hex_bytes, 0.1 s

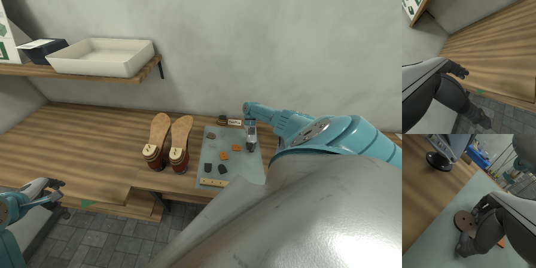R 279 633 450, 9 100 0, -13 1 -99, 26, tips 16 18 106, 17 75 107, 6 44 75. L -426 442 117, 0 100 0, 67 0 -74, 96, tips 15 12 123, 21 -106 124, 4 -106 125. Base. Head -42 49. Camera 629, 0 76 65, 100 0 0

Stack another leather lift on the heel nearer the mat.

800800800800800800E457FE8177F37FC7DF7F08008037F0800800800800800800000800800800800800800800800800800800800800800
